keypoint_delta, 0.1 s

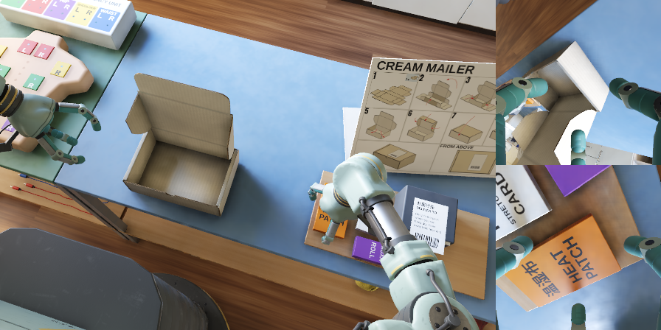R 206 882 258, 0 100 0, -98 0 -20, 105, tips 0 -60 146, 52 30 146, -52 30 147. L -361 757 387, 56 82 -11, -76 56 33, 73, tips 0 45 147, 39 -22 147, -39 -22 147. Base. Camera 921, 1 92 40, 100 -1 0

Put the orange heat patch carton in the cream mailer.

R500515500505501501496501499t500500500i500500500m500500500 L500500500496502501503497498t500500500i500500500m500500500 B500500500
